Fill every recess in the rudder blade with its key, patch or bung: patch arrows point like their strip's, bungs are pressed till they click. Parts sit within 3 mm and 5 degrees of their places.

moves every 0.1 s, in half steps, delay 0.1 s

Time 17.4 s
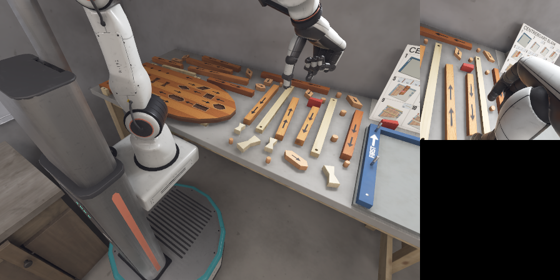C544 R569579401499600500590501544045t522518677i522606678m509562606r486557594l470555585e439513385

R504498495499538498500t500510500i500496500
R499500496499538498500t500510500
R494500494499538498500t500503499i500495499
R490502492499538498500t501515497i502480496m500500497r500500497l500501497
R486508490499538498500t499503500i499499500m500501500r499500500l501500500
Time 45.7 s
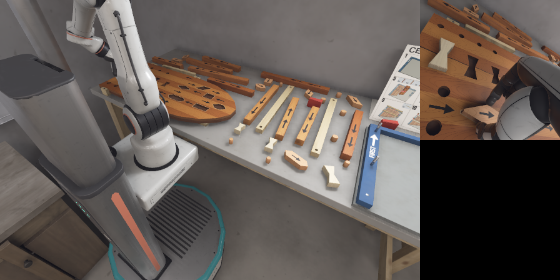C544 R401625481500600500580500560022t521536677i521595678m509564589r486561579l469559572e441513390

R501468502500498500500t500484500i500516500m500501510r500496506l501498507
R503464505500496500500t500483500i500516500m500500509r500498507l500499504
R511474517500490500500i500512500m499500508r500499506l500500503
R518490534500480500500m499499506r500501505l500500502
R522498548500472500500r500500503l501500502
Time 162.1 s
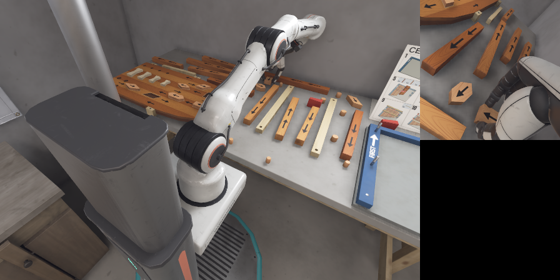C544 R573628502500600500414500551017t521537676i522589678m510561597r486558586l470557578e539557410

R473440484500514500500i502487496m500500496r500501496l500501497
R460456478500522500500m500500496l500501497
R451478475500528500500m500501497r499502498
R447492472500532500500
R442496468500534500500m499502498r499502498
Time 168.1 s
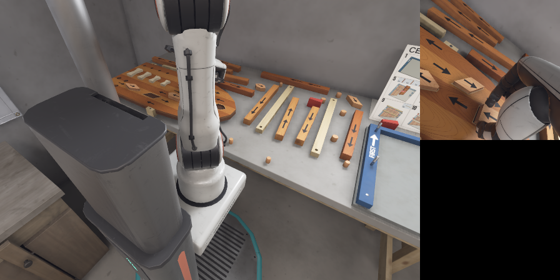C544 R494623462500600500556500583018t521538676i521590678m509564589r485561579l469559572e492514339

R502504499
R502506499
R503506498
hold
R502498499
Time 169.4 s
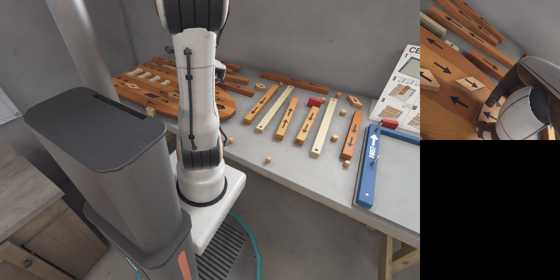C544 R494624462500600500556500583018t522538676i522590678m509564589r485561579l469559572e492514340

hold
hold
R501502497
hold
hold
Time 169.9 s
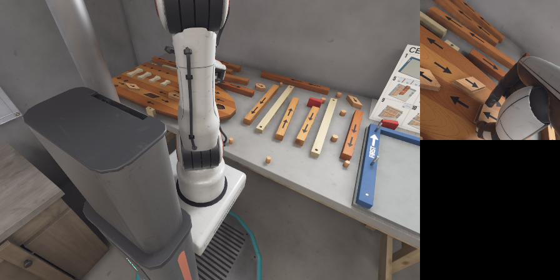C544 R494624462500600500556500583018t522538676i521590678m509564589r485561579l469559572e492514340

R502500499
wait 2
R502500499t500510497i502490497
Rt500503499i501496499
R502500499t500499500i500501500
Rt500499500i499501500
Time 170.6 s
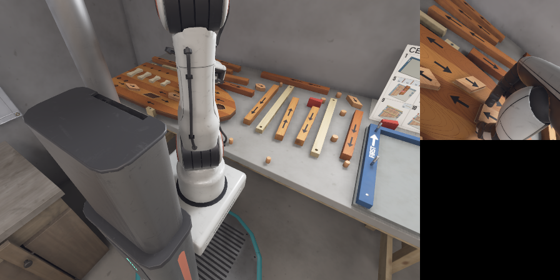C544 R494625462500600500556500583019t522537676i522590678m509564589r485561579l469559572e492514340

Rt500499500i499502500
Rt500498500i499502500
R502492499t500496500i500506500m500499502r500499502l500499502
R501480497t500497500i500506500m500500503r501496504l500499504
R501462497t500499500m500498510r500497509l500498504
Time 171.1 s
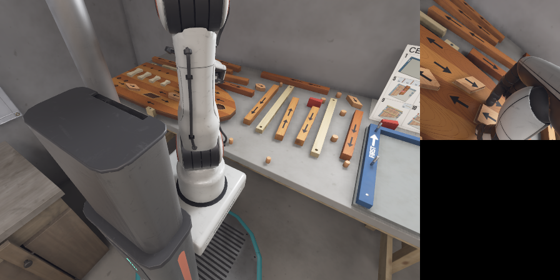C544 R494624462500600500556500583025t521533676i521596678m509563590r485560581l469559574e492514340

R502450499t500502500m500499506r500499506l501498508
R500458500m500499510r500500504
R500478500m500500507r500500503l500501504
R500492500m500500507r500499504l501500502
Rr500500503
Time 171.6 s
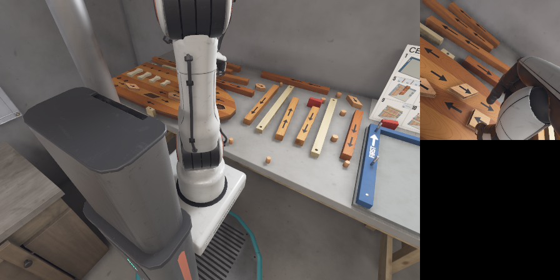C544 R494615462500600500556500583025t522535676i521599678m509561603r486557590l469557582e493514335

Rr500500503l501498502
hold
hold
R502498499t506503501i500504500m500500502
Rt540522496i500531499m499500520r500499506l501500502
Rt567549479i505569487m496541565r498512548l500500520
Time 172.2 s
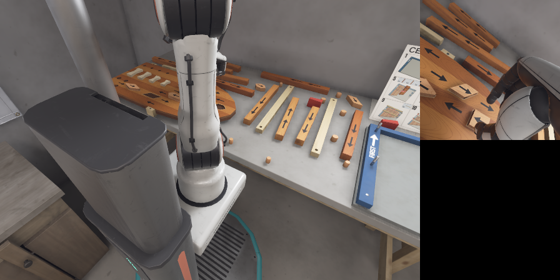C544 R494615462500600500556500583024t526537677i521602679m509561607r486557594l470555585e493514335

Rt563573455i511586467m493616562r492571576l489532557
Rt525581440i513563465m499643517r490634544l475591551
Rt490564449i511532475m502602477r492631491l473608515
Rt481536472i506513488l484581477
Rt492512490i503503497m501506495l496531480
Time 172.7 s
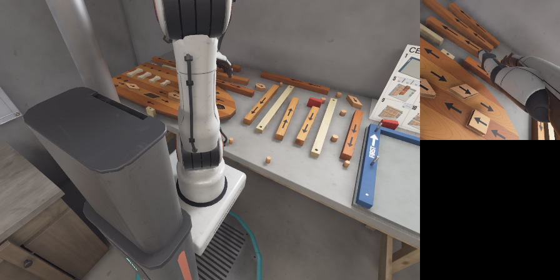C544 R494615462500600500556500583045t594634614i535698643m506702659r476683658l446640645e493514335

Rt496494509i503490510m500471517r500490508
Rt490483520i504479519m500392520r504423532l504468520
Rt477475524i503463527m501356465r509362497l517407515
Rt463477519i502471519m501394416r510375435l525388467
Rt464493505i501485509m501461425r505436417l518426433
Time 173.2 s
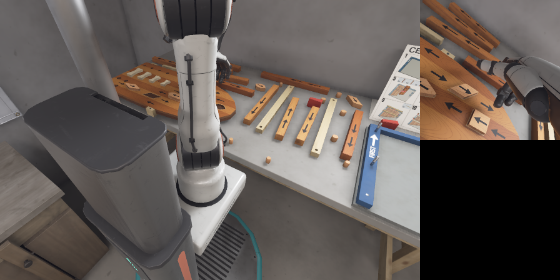C544 R494615462500600500556500583000t576619632i541671665m507571646r483584658l455599646e493514335

Rt477495500i500495502r502489451l511479444
R502500499t490492494i499493503m500501492l503500482
Rt502488499i499493503m500501497r500502493l501501494
R506500498t499494500
R513498499501502502500t499496500r500501497
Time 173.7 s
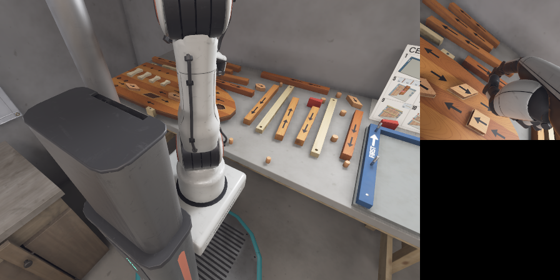C544 R494615462500600500556500583000t547614634i541657672m507557591r486553585l469553579e493514335

R536498496499506503500
R566498496498512501500
R591500494498518501500
R606500494498520501500
R612498492498522501500
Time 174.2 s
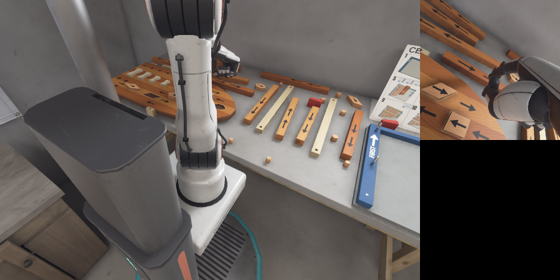C544 R510615461498600499564502577000t546611634i541656672m508557590r486553583l469553578e490514335

R614498493497522499500
R616498492499522498500
R613498491499522498500
R615498490499522498500
R614500493499522498500
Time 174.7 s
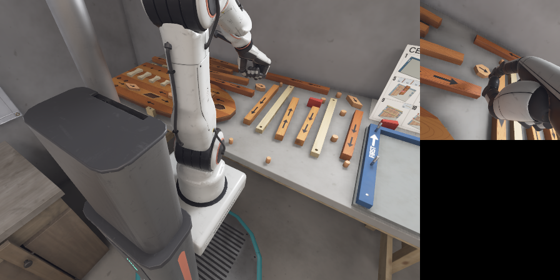C544 R540615459495600498578506563000t546610634i541656672m508557590r486553583l469553578e488513343

R614500493499524498500
R612498493499522498500
R613498491499522498500
R616498492497522499500
R614498493497522499500
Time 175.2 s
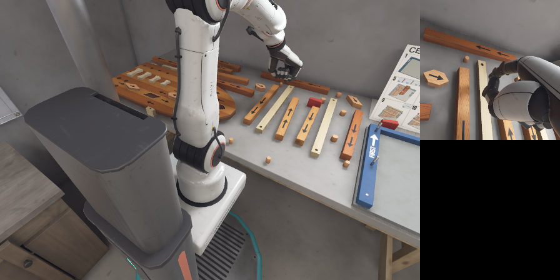C544 R568615457492600497588508547000t546610634i541656672m508557590r486553583l469553578e494513356

R613498491499522498500
R612500493499522498500
R613500491499522498500
R614498493499522498500
R614498493499522498500
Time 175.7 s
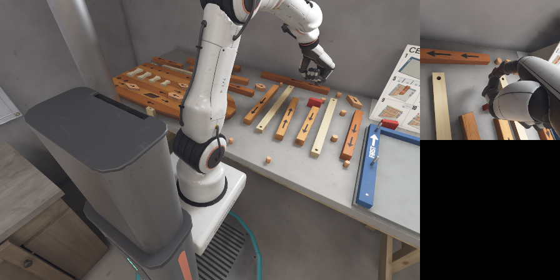C544 R602615455489599498596511526000t546610634i541656672m508557590r486553583l469553578e508517369

R612498493499522498500
R613498491500522500500
R613500491500522500500
R612508493499522498500
R601518495499520498500
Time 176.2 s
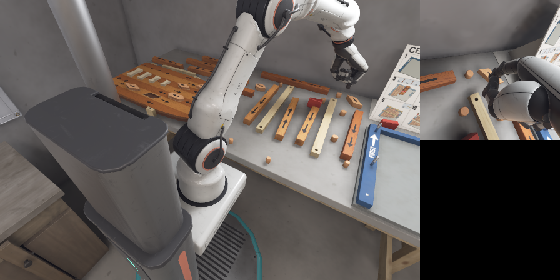C544 R630615453486599499599514508000t546610634i541656672m508557590r486553583l469553578e528527381

R585530495502516499500
R559532495502512499500
R529524498
R507510500
hold
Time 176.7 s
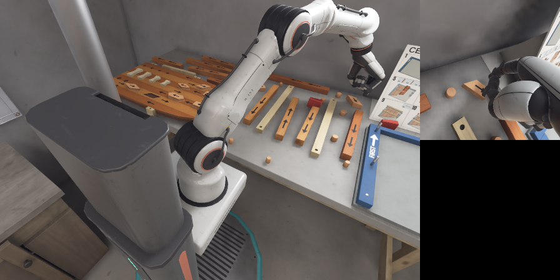C544 R650622451485599501599515495000t546610634i541656672m508557590r486553583l469553578e542540387

hold
hold
hold
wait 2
R497496499
R496496500
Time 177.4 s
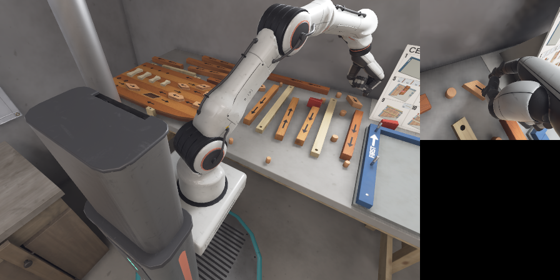C544 R650622451486599501599514495000t546610634i541656672m507557590r486553583l469553578e542540387

hold
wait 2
R498500497
R497502492
R495504489
R494504490
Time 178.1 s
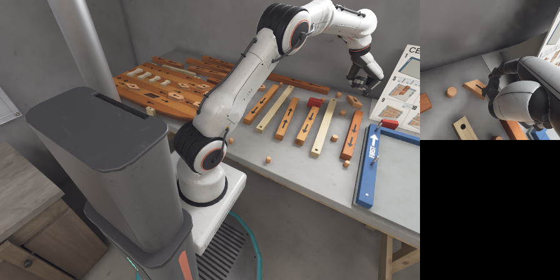C544 R649623451486599501599514495000t546610634i541656672m508557590r486553583l469553578e542539387

R496506493
R498506497
R499508498
R497508499
R497508499
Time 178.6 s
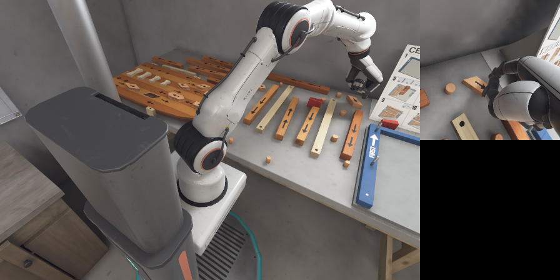C544 R649625450486599501599514495000t546610634i541656672m508557590r486553583l469553578e541538386

R497508499
R499508498
R499508498
R499508498
R497508499
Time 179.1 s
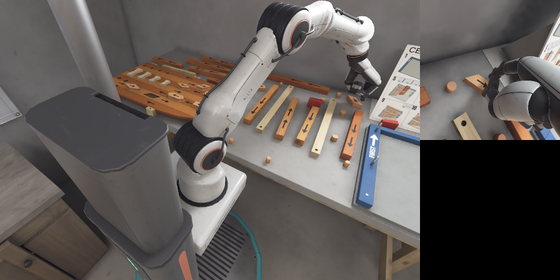C544 R649627450486599501599514495000t546610634i541656672m508557590r486553583l469553578e542539386

R497508499
R499508498
R499508498
R497508499
R494504499
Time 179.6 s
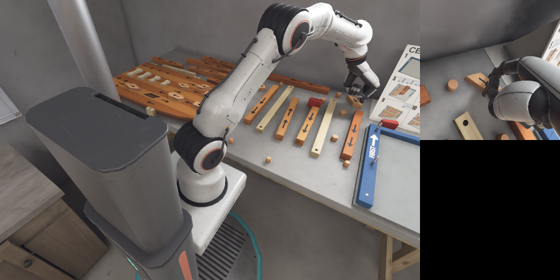C544 R649630450486599501599514495000t546610634i541656672m508557590r486553583l469553578e542539387

R491500497
R490498495
R490498495
R491498497
R491496497
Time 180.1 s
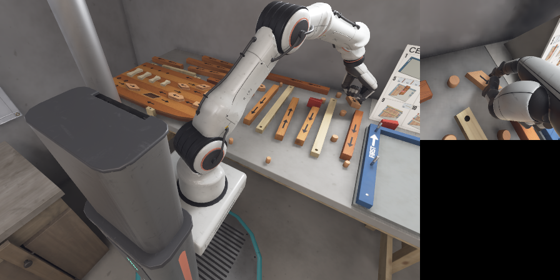C544 R647632449486599501599514495000t546610634i541656672m508557590r486553583l469553578e541538386

R490498495
R490498495
R489498498
R489496498
R490498495
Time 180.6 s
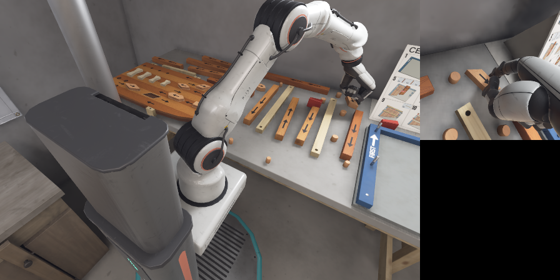C544 R644631448486599501599514495000t546610634i541656672m508557590r486553583l469553578e539536385

R491498494
R493498497
hold
hold
hold
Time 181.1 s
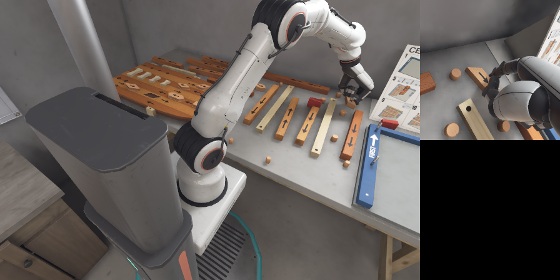C544 R643631448486599501599514495000t546610634i541656672m508557590r486553583l469553578e538535385

R499496498
R502494499
R502492499
R499488498
R499476498
R499462498
